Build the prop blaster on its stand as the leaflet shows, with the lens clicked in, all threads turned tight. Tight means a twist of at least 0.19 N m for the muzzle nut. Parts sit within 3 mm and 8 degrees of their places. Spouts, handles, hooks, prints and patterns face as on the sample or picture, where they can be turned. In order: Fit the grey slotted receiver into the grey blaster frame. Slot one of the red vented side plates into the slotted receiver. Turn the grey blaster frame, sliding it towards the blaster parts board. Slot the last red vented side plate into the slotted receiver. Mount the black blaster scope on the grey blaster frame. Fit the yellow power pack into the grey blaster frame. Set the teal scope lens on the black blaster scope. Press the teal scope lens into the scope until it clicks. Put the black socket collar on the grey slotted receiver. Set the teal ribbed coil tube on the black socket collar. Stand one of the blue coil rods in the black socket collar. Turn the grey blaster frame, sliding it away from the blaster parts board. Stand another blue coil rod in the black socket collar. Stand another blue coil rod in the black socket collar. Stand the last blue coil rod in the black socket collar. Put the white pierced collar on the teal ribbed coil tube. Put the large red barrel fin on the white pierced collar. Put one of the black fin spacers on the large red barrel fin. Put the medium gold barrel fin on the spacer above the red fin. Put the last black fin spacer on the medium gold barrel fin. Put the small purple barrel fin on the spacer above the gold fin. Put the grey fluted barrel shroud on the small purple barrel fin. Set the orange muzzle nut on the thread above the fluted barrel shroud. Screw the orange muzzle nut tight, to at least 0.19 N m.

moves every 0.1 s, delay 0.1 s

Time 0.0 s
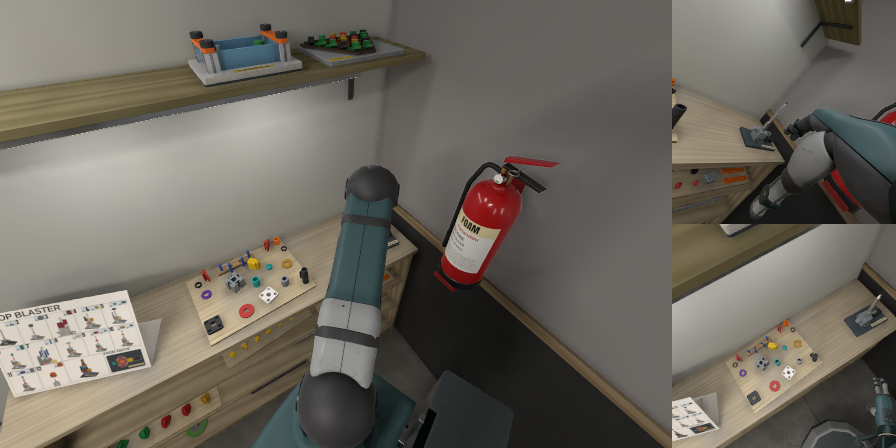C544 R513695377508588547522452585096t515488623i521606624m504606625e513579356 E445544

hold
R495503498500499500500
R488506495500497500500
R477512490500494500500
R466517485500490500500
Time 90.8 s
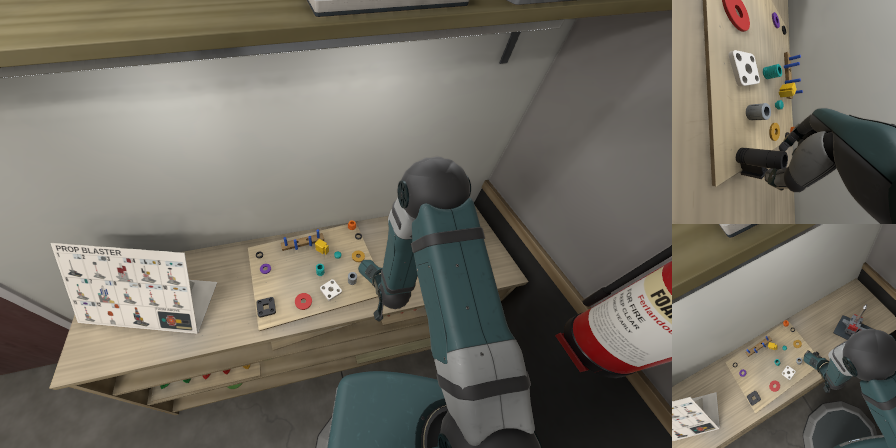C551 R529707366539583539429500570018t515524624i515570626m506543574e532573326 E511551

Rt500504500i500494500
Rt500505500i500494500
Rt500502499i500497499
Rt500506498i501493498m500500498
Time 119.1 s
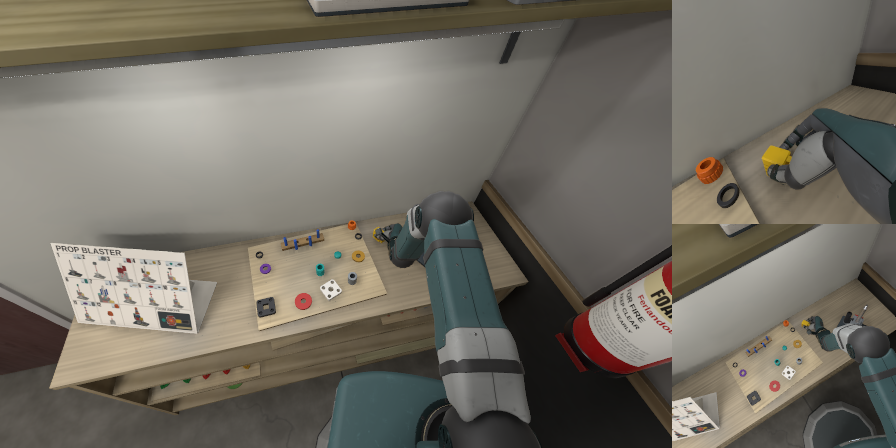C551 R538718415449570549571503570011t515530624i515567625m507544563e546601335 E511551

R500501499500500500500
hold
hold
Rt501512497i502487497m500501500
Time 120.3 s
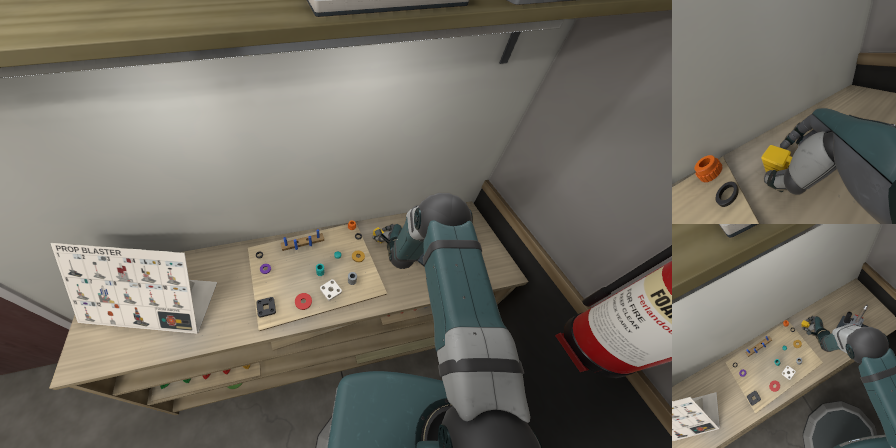C551 R538719416449570550571502570024t515520624i515575625m507544568e546602336 E511551

Rm500500505
R500498500
R500491499
R500484499
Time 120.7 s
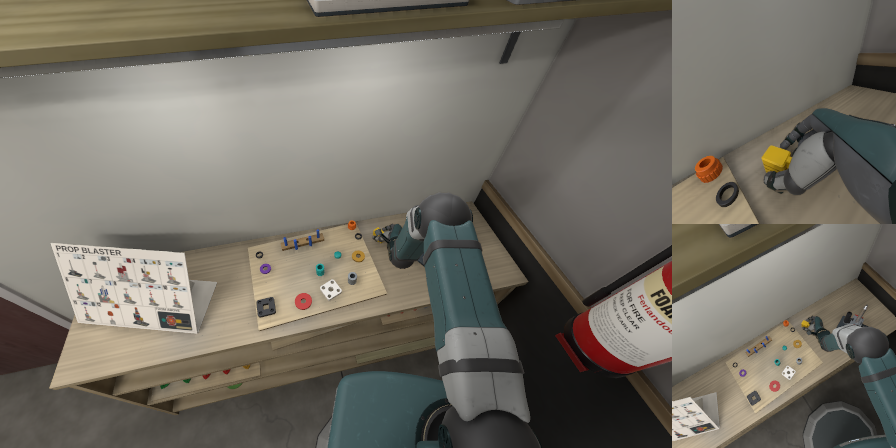C551 R538719415449570550571502570025t515519624i515574625m506544574e546602336 E511551

R500480500
R500482500
R500489501
hold
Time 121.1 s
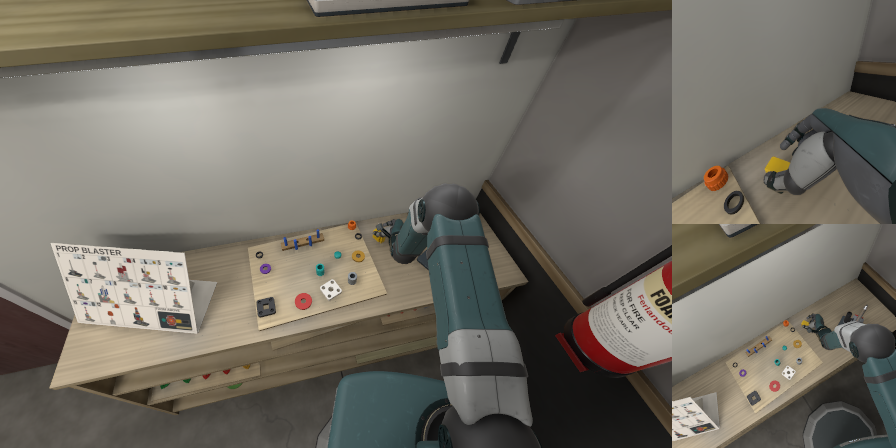C551 R538711415449570550571502570025t515519624i515574625m507544574e546595335 E511551

R500500500
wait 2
R499499501500496494500t500491500i500509500
R498498502499491487500
R497496502497484479500
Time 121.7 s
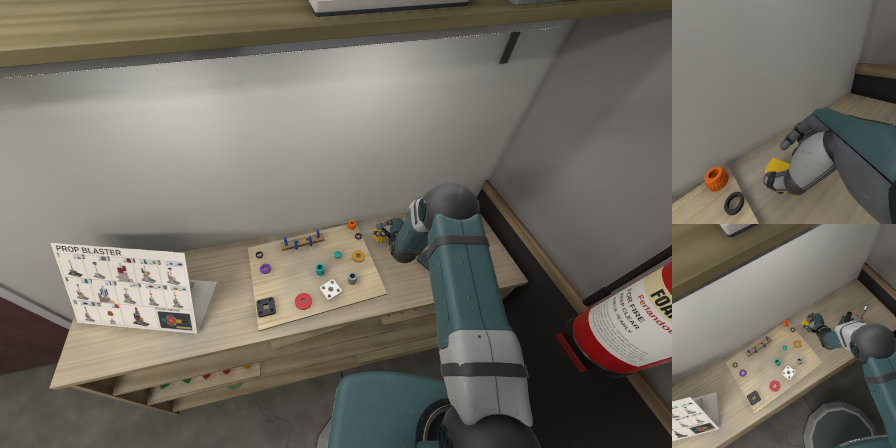C551 R538711415450572548569500572028t515517624i515576625m507544574e546594334 E511551

R497495502496478472500
R496495503496474467500
R495496502496471465500
R495497502496470464500
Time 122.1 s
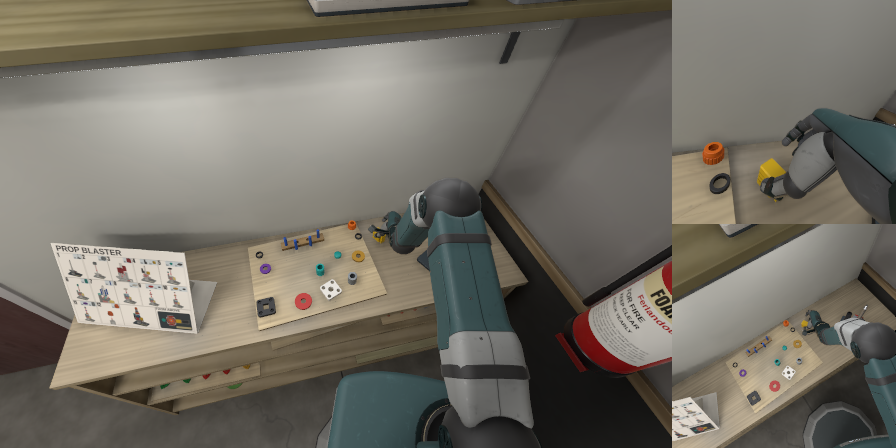C551 R538710416470590532542482589038t515510624i515583625m507544574e545590333 E511551

R495498501497469465500
R496500500497469465500
R496501499497469466500
R495502499497470468500
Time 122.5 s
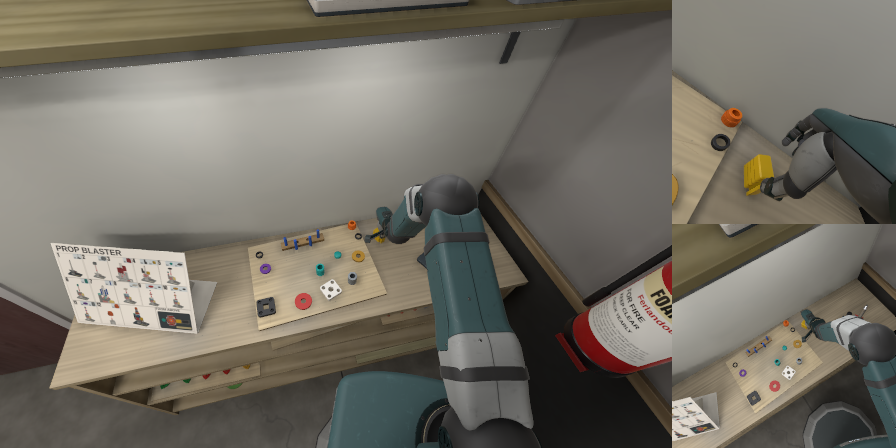C551 R538709416507597522487479597038t515510624i515583625m507544574e542588333 E511551

R496502499498472472500
R497502498499478479500
R498501498499486486500
R499501499499493493500
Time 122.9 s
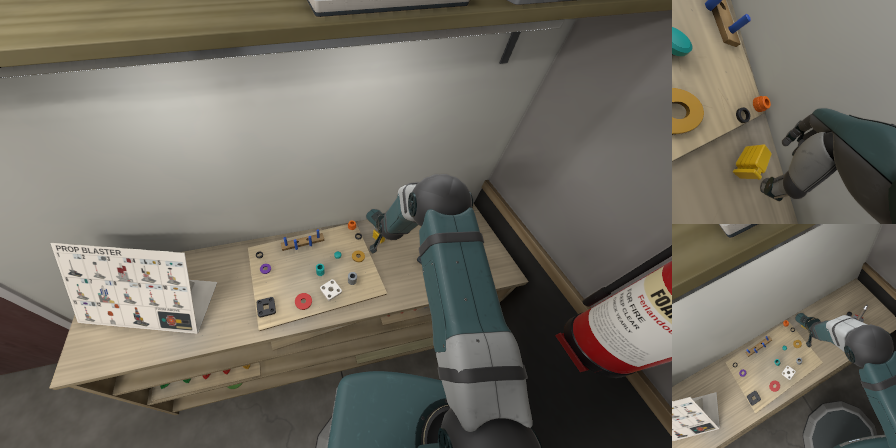C551 R537710416536589528445496584038t515510624i515583625m507544574e539588332 E511551

hold
R500500500
R500499500500500500500
hold
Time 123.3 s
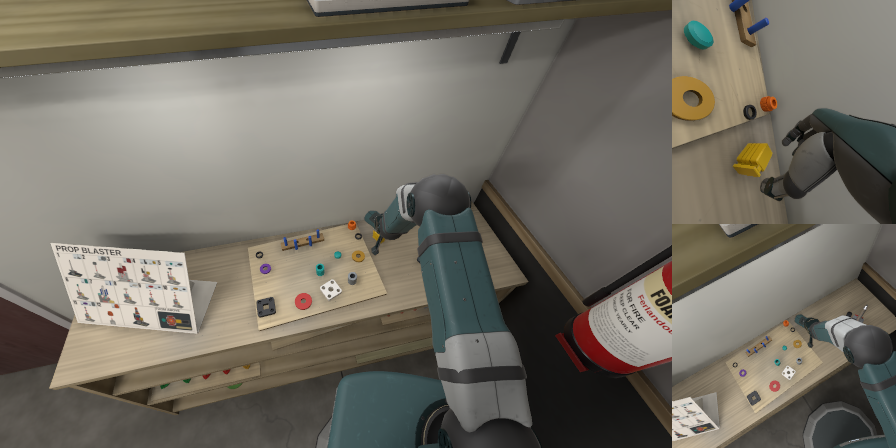C551 R537710416540587530440500580038t515510624i515583625m507544574e539588332 E511551

R500500500
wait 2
R500505500
R500511501
R500516501
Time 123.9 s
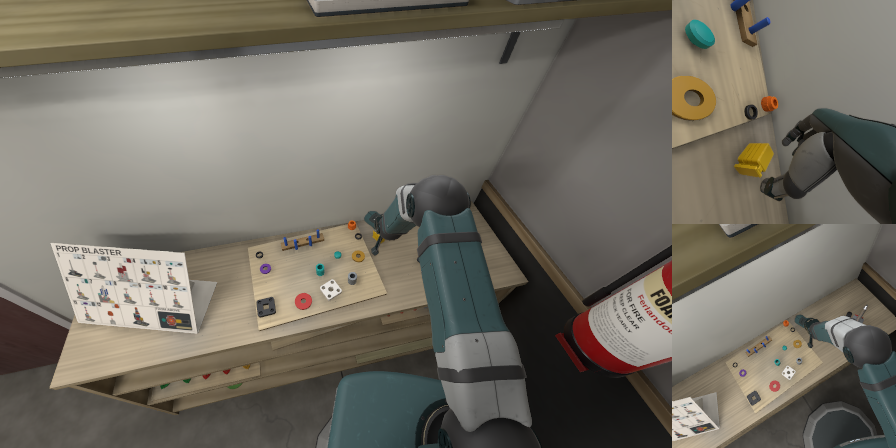C551 R537711416540587530440500580038t515510624i515583625m507544574e539588333 E511551

R501518500
R501514500
R500510500
R499505500
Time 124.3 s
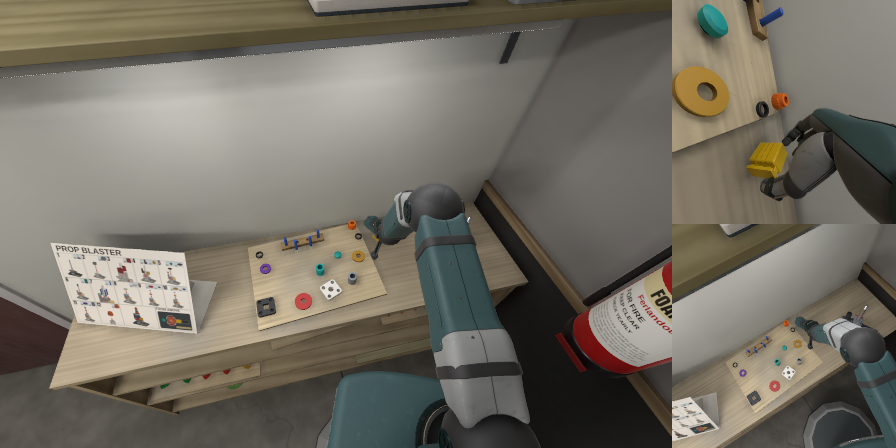C551 R537718416540587530440500580038t515510624i515583625m507544574e539594334 E511551

hold
hold
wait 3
Rt500506500i500494500
R501499500
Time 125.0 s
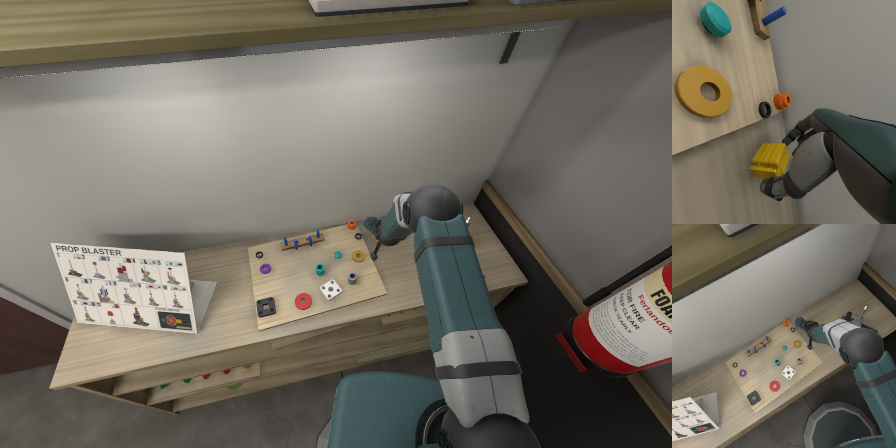C551 R537719416540587530440500580038t515510624i515583625m507544574e539595334 E511551

hold
Rt500504500i500495500
hold
Rt500503500i500496500
Rt501502500i501498500
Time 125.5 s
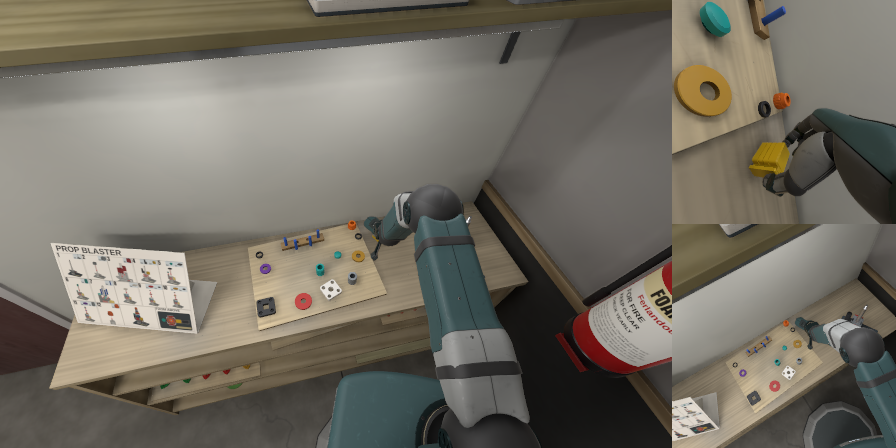C551 R537718416540587530440500580028t515516624i515575625m507544574e539595334 E511551

Rt501506499i501495499m500500498
R500500500500501501500t501509499i501492499m500500497
R500500501497505504500m500500497
R501500502495509508500t500509499i500491499m500500497
R502500503493514512500m500500497
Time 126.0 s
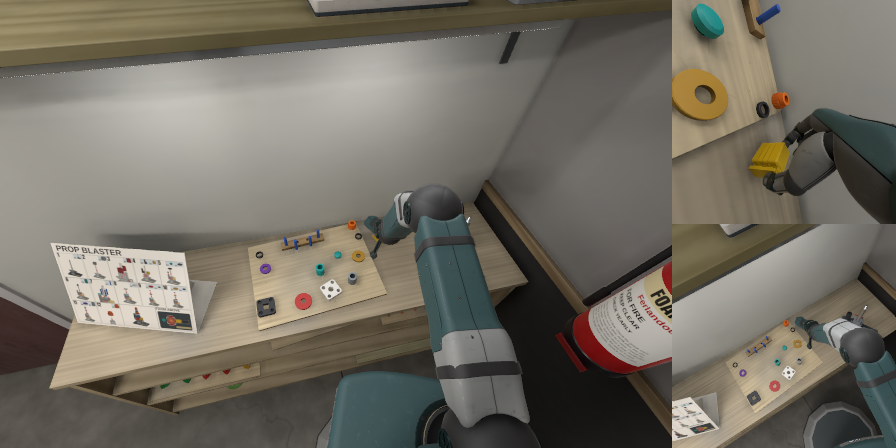C551 R537718416538589526444500583027t515517624i515574625m507544571e539595334 E511551

R503500502492518514500t501509499i501491499m500500497
R503500502493520516500m500500497
R503500502494521516500
R503501502495521515500m500500497
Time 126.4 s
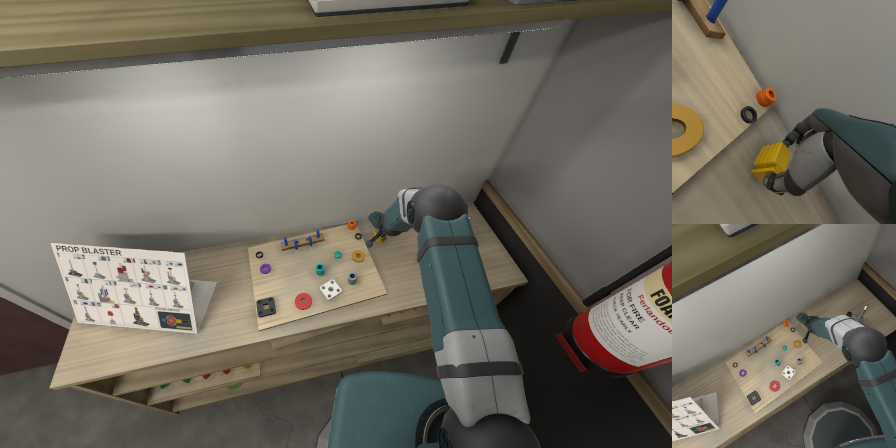C551 R538718416522597508467499595027t514517624i515574625m507544567e541595335 E511551

R503501501496521515500
R503501500498521515500m500500497
R503501500499522515500
R503502499501522516500
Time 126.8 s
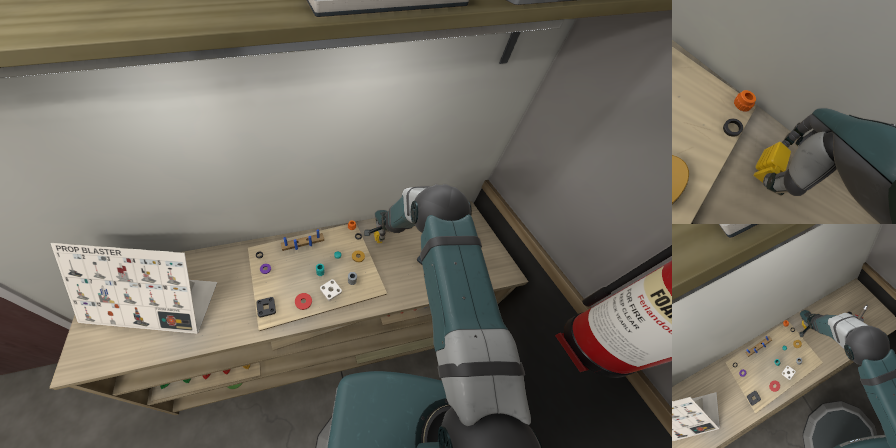C551 R538718417500600500498500600027t514517624i515574625m507544564e543595335 E511551

R504503499502522516500
R504503498503521516500
R503503498504521516500
R502504497506520516500
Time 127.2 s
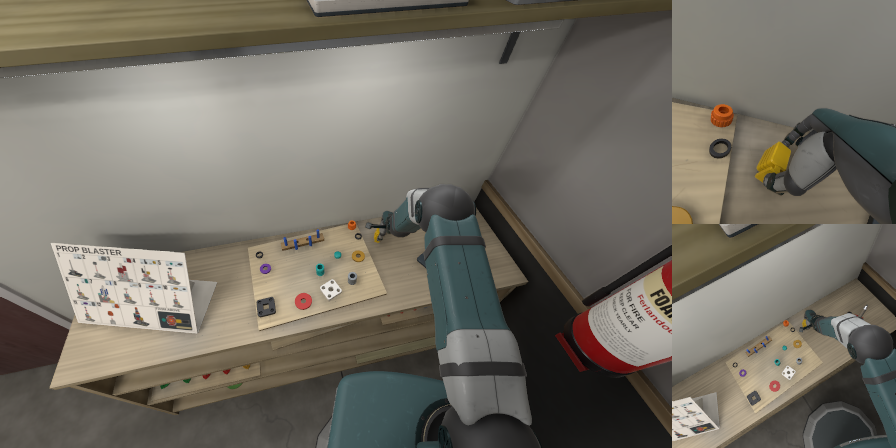C551 R539718417478597507530500595027t514517624i515574625m507544563e544595335 E511551

R502505497508519516500
R502504496509518516500
R502502496511518517500
R502502496513516517500
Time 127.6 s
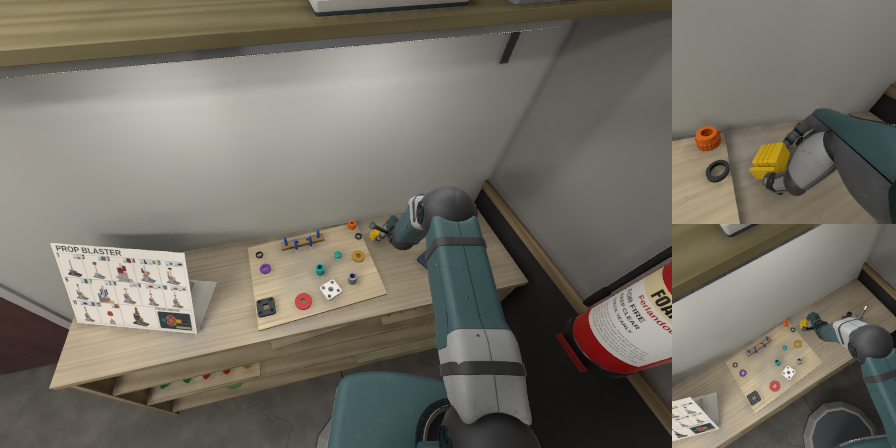C551 R539719416460588527555500583027t515517624i515574625m507544563e546597335 E511551

R502502497513514516500
R502502497512511514500
R501502498510508511500
R500501499506504506500
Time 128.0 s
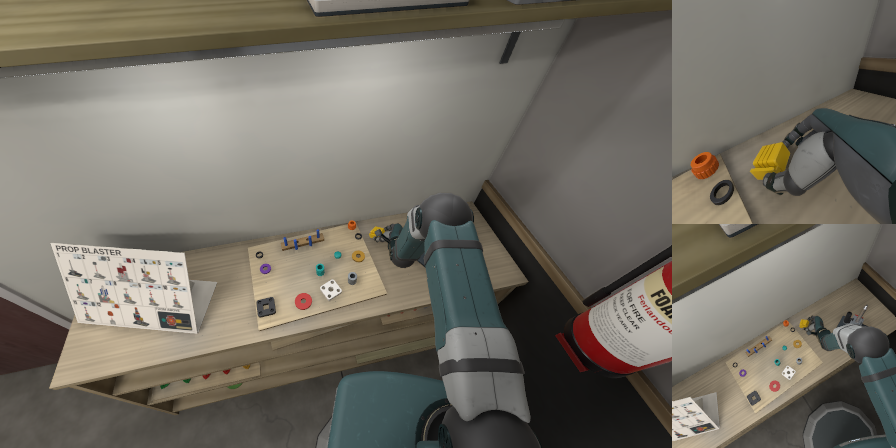C551 R539720415450571550570500571027t515517624i515574625m507544563e546602336 E511551

R500500499
hold
hold
hold
R500499500t501505500i500496500
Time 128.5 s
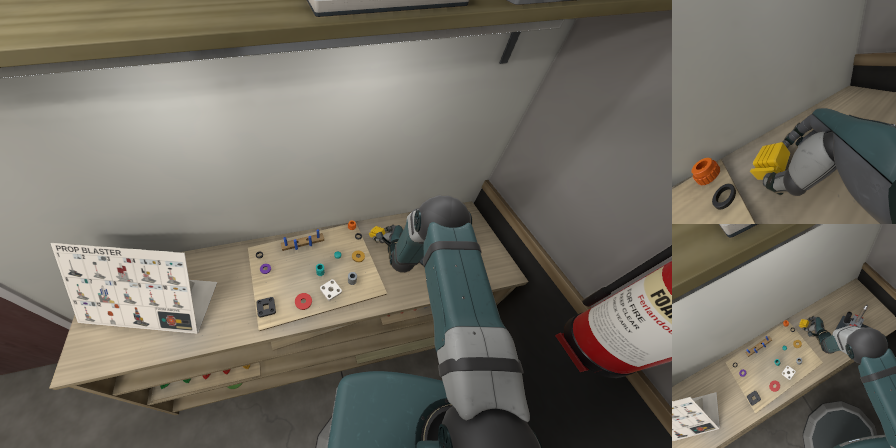C551 R539720415449567553572500570027t515517624i515574625m507544563e546604336 E511551

R500498500t501500500i500499500
Rt500498500i500502500
Rt500496500i500504500
Rt500496500i500504500
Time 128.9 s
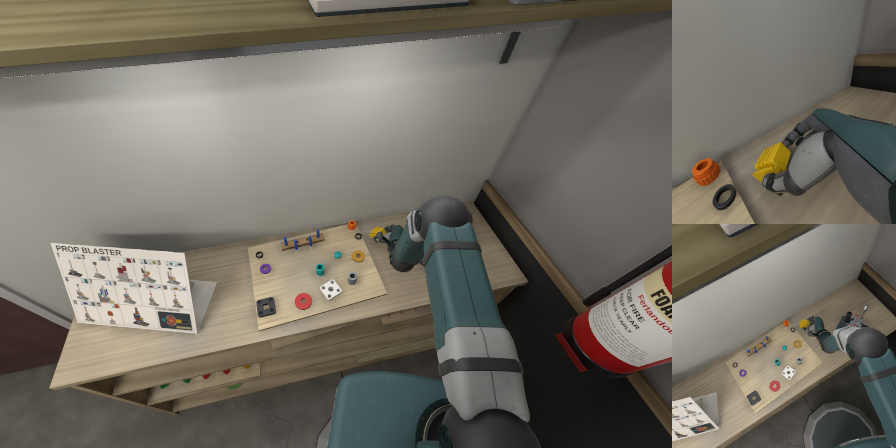C551 R539719415449568553572500570029t515516624i515576626m507544563e546603336 E511551

Rt500497500i500504500m500500502
Rm500499506
Rm500499507
Rm500500506
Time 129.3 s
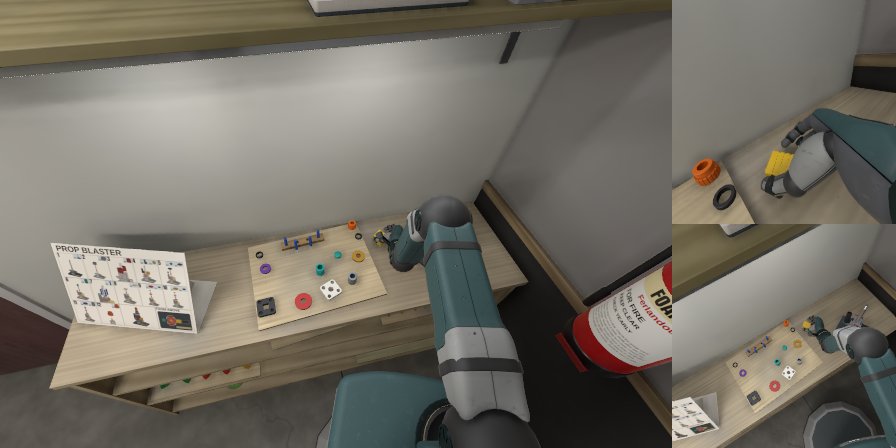C551 R539719415449567553572500570035t515513624i515580626m507543565e546603336 E511551

Rm500501505
R500499500
R499494500500498497500m500500503
R497489500499495493500
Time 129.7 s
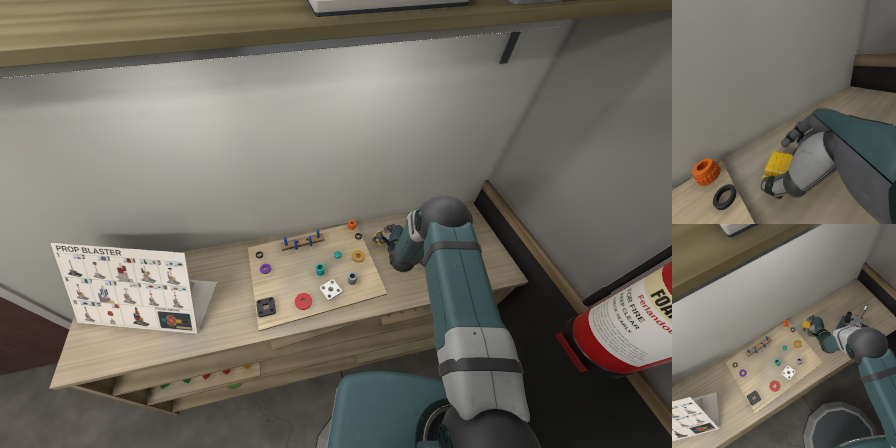C551 R539719415449567553572500570035t515512624i515581626m507544573e546603336 E511551

R495484500499492489500
R494482500499489486500
R494481500498486480500
R494482499498482475500
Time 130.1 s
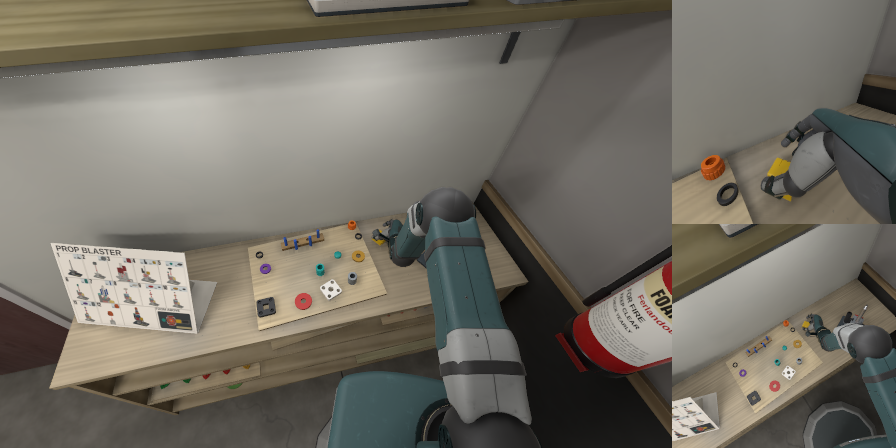C551 R538713415454575547563490577035t515512624i515581626m507543574e545596335 E511551

R495485499498480473500
R496489499498480473500
R497492499498480473500
R498495498498480473500
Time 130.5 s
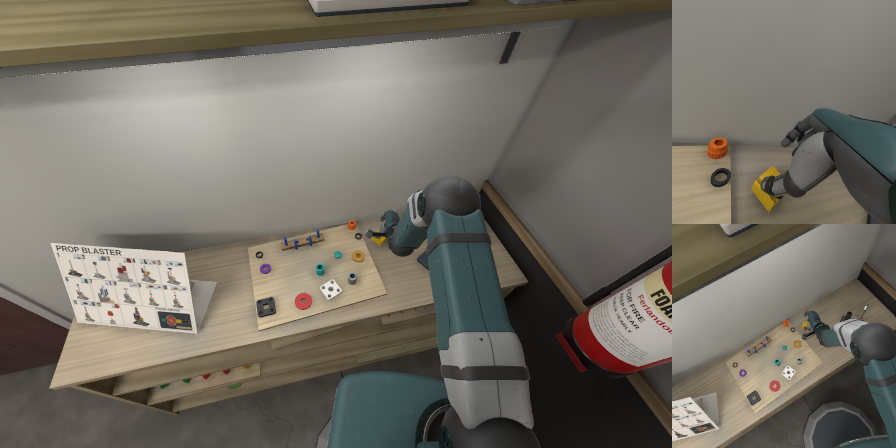C551 R537707414475591535533474591035t515512624i515581626m507543574e544588333 E511551

R499498498498480473500
R499501498499479473500
R499504499499479474500
R498507499499479474500
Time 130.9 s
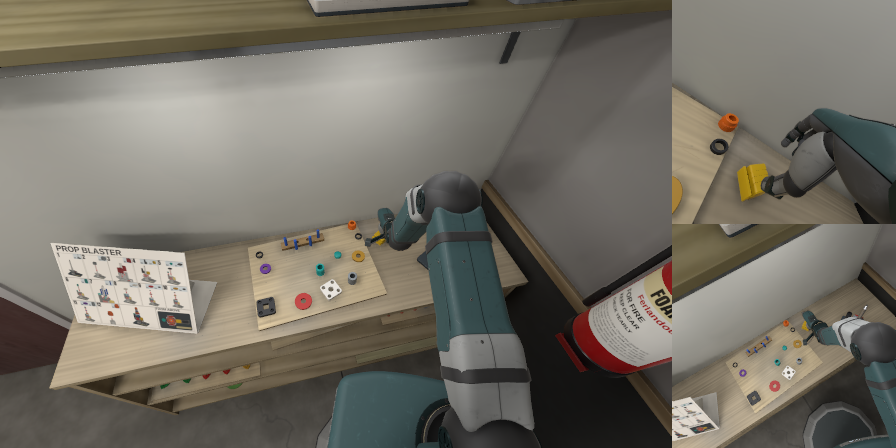C551 R537707413504596529493471596035t515512624i515581626m507543574e542585332 E511551

R498511499499478474500
R498515499499478474500
R498519500499479475500
R498522501500480477500
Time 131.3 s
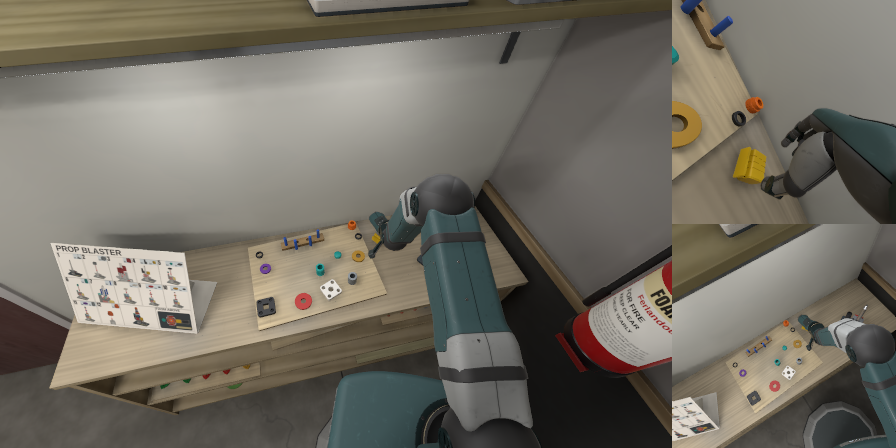C551 R538711413530589533454483587035t515512624i515581626m507543574e540588333 E511551

R498520501500485483500
R499514501500490489500
R499507501500495494500
hold
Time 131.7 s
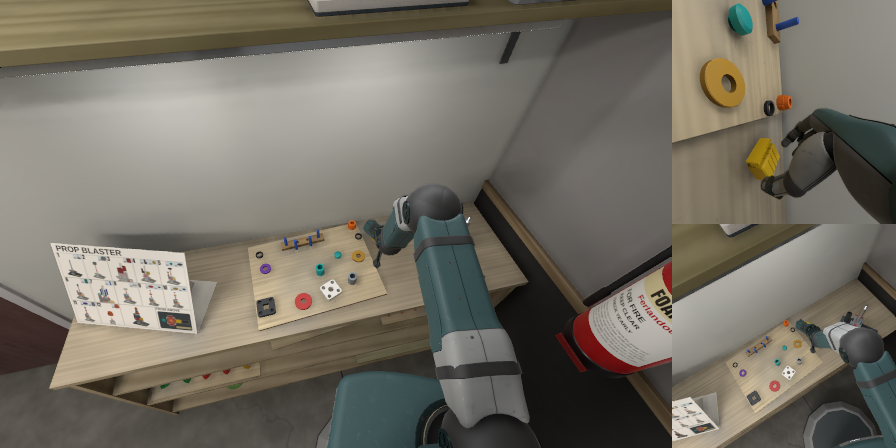C551 R538718414544580541433499574035t515512624i515581626m507543574e539595334 E511551

hold
hold
hold
R502496500500504504500t500498500i500503500
R503493500499509509500
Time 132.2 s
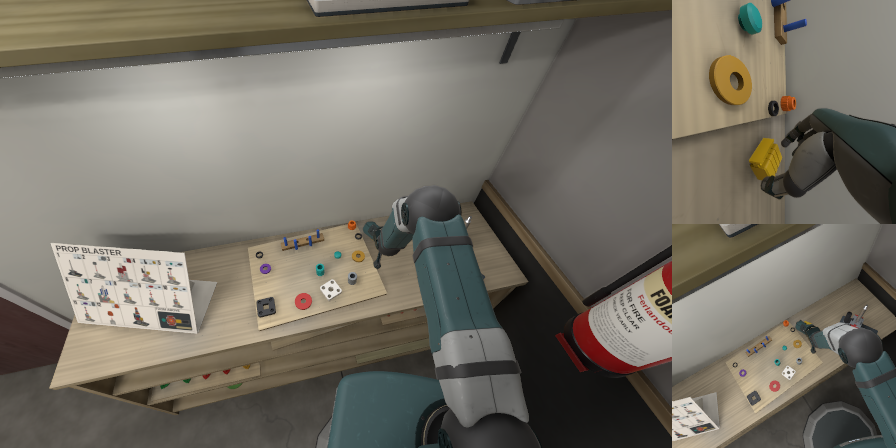C551 R538719414545579542432500574035t515512624i515581626m507543574e538596335 E511551

R504489500499515516500
R505488500499520522500
R505489501500524527500
R506492502500527530500
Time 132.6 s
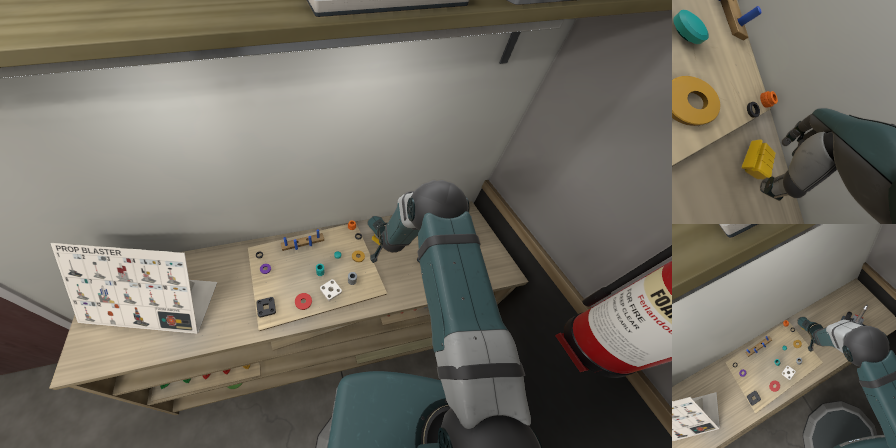C551 R539715414531590531454485588038t515511624i515584626m507543574e540592334 E511551

R506496501500528531500
R505499501500528532500
R504501500500527532500
R504502500500527532500
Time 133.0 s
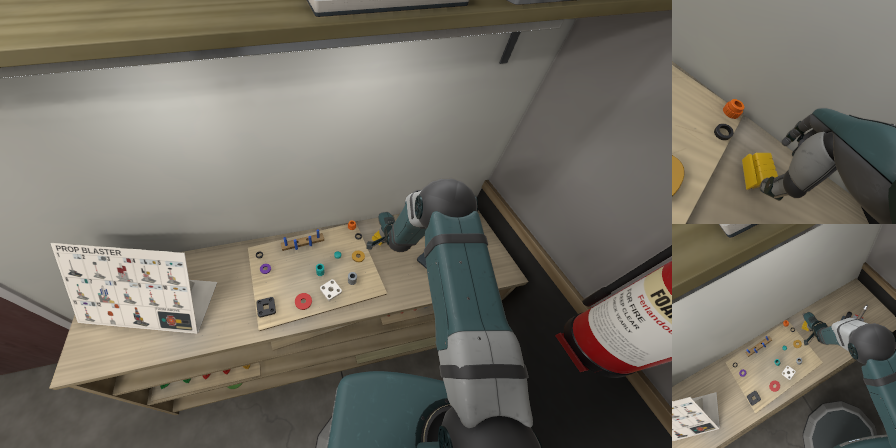C551 R540714414498597525502475597038t515511624i515584626m507543574e543591334 E511551

R504502500501527532500
R504502500501526531500
R503502500501524529500
R503502500501521526500
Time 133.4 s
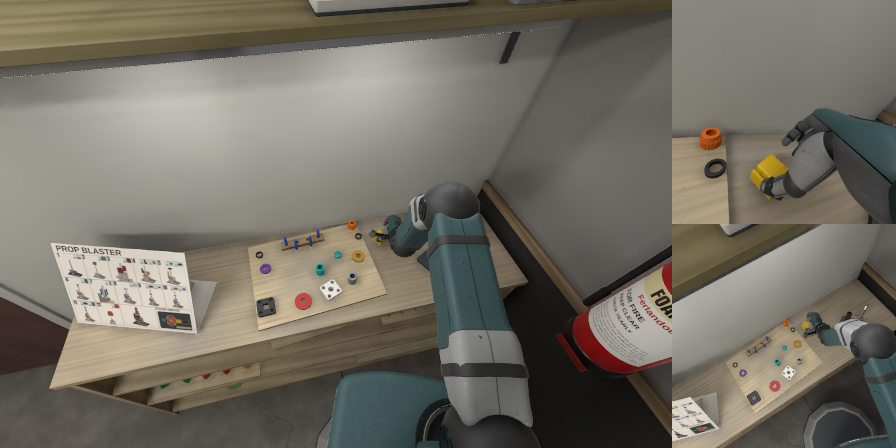C551 R540714414466588533548486586038t515511624i515584626m507543574e546593334 E511551

R503502499501516519500
R502502499501510512500
R501501500501505506500
hold
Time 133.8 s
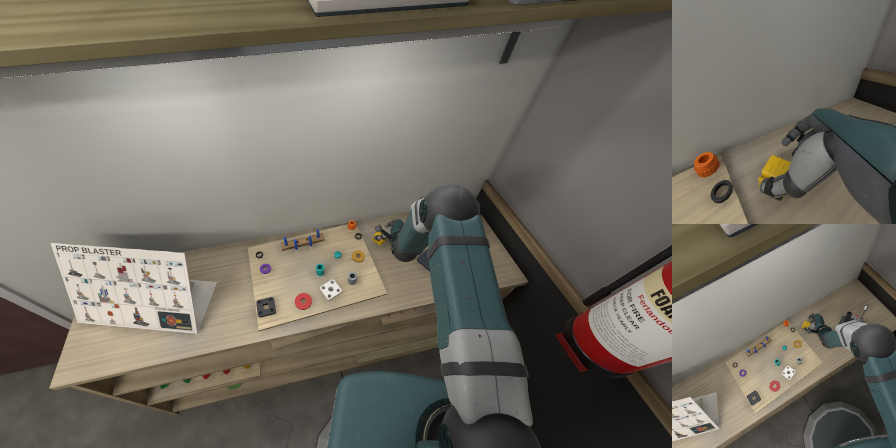C551 R540715414453577543567499574038t515511624i515584626m507543574e546595335 E511551

hold
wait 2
R500505500501501502500
R500511499502502503500
R500517499502502502500
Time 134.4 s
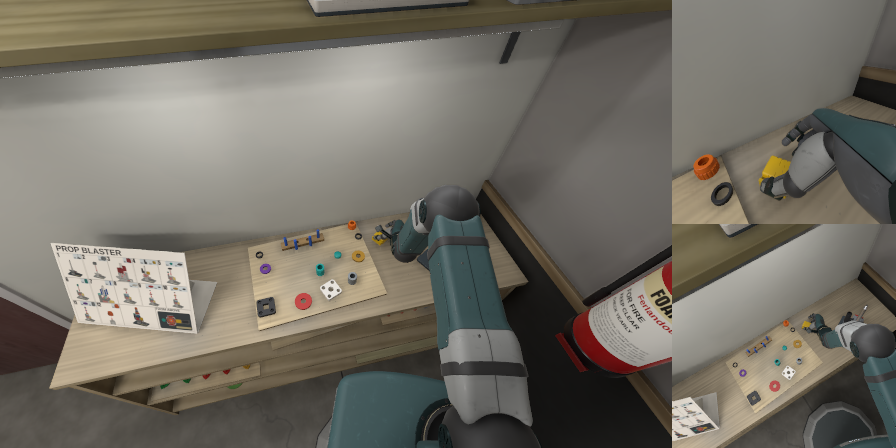C551 R540715415452576544568500574038t515511624i515584626m507543574e546596335 E511551

R500520500501501501500
R500517500501501501500
R500511500
R501505500
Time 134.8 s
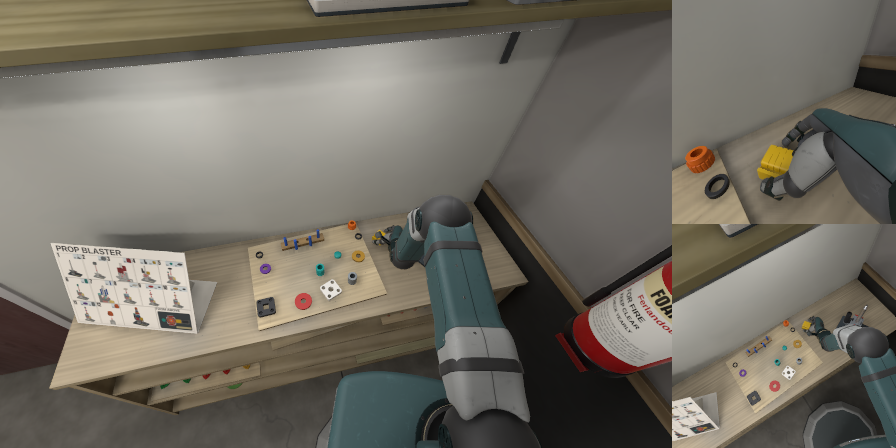C551 R540723415451574547569500572038t515511624i515584626m507543574e546604336 E511551

hold
hold
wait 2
Rt500505500i500495500
hold
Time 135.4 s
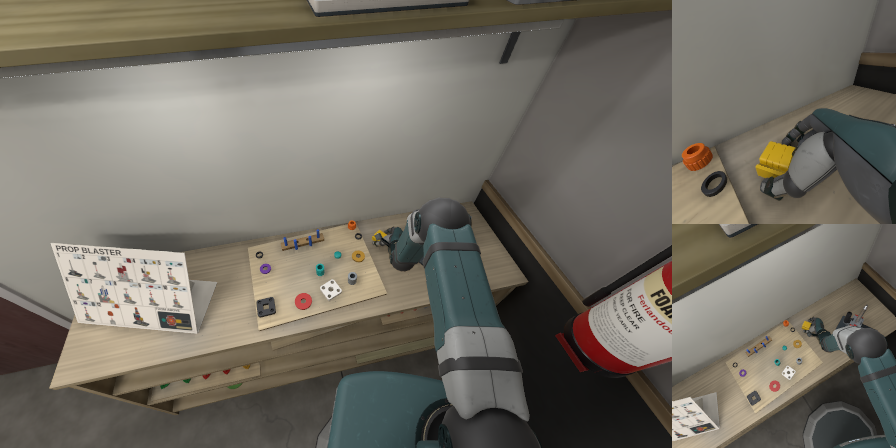C551 R540724415451573547569500572038t515511624i515583626m507543574e547605336 E511551

Rt500505500
Rt500504500i500495500
Ri500495500
Rt500504500i500494500
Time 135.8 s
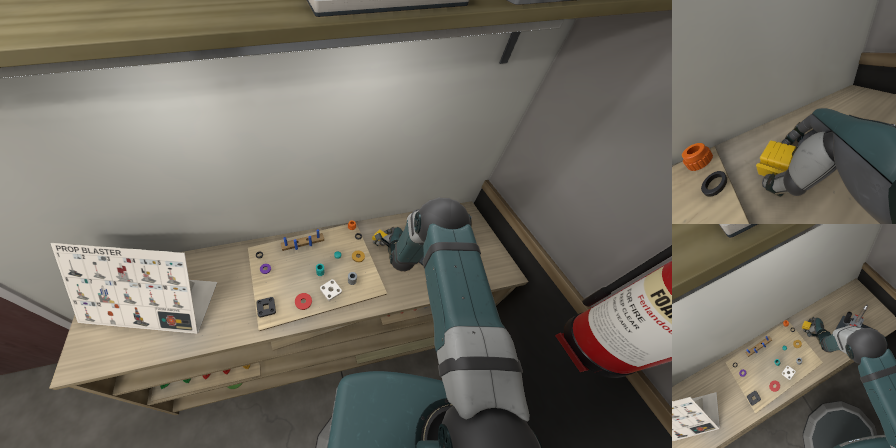C551 R540724415451573547569500572029t515516624i515577626m507543574e547605336 E511551

Rt500501500i500497500
R500501499t501508499i501492499m500500498
R500499499t502514498i502486497m500500497
R500493500t502516497i502485496m500500497
R500486501500499498500t501517497i501483496m500500497
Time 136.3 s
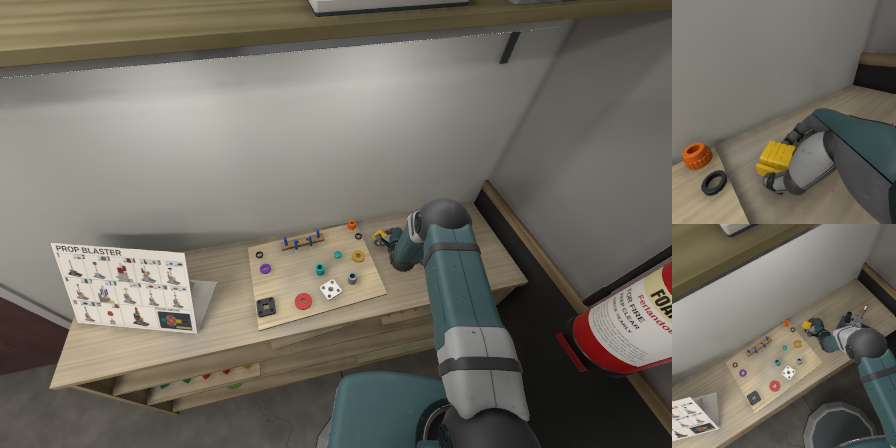C551 R540724414451573547569500572026t515517624i515574625m507543572e547605336 E511551

R499483501500495493500m500500497
R499484502500491488500t501517497i502484497m500500497
R497488503500485480500m500500497
R496491505500480474500
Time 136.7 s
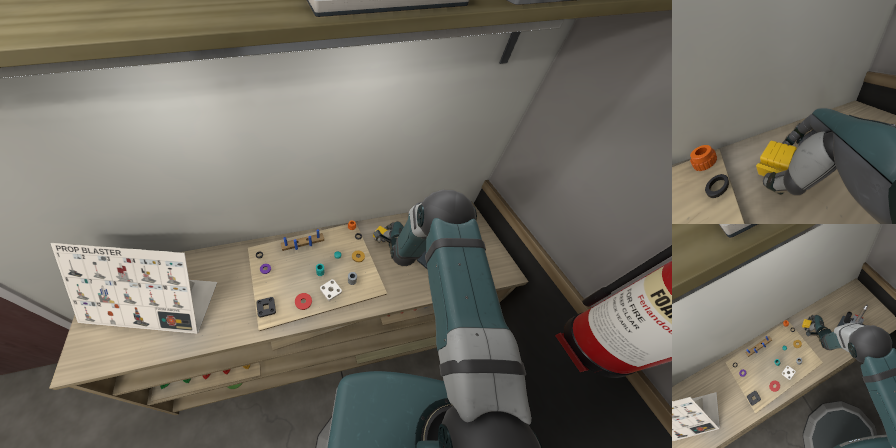C551 R540718415457579543561491578026t515518624i515574625m507543568e546599335 E511551

R495493505501477469500m500500497
R494494505501475467500
R493496504501474466500m500500497
R492497504501474466500
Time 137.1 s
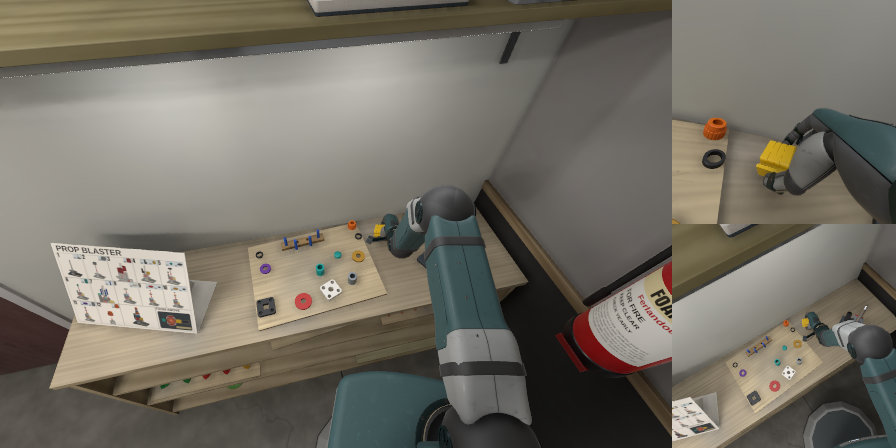C551 R539715417484593533522471593026t515518624i515574625m507544565e545596335 E511551

R492497503502474466500
R493497503502474465500m500501499
R493498503502474465500
R494500502503474466500
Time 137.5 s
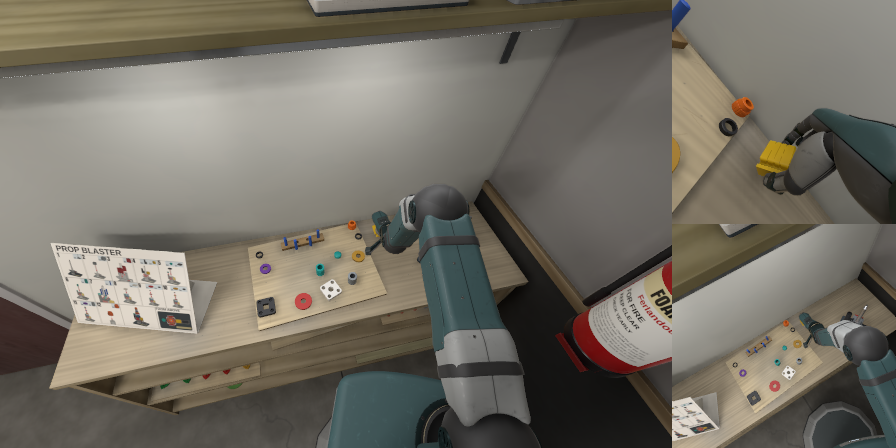C551 R537715418519591536470471591026t515518624i515574625m507544563e541595334 E511551

R494501501503476467500
R495503501503477469500
R496505501502482476500
R498508501502488483500
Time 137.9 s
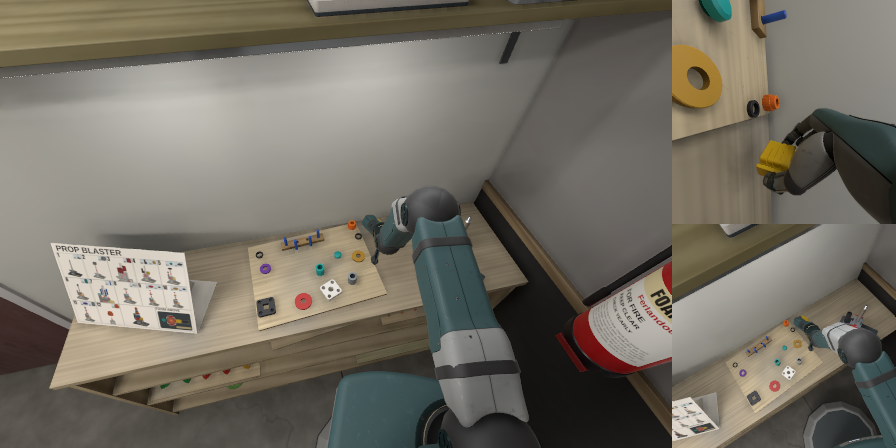C551 R536715420544574550432491572026t515518624i515574625m507545563e538596335 E511551

R499512501501493490500
R499513501500496495500
R499508500
hold
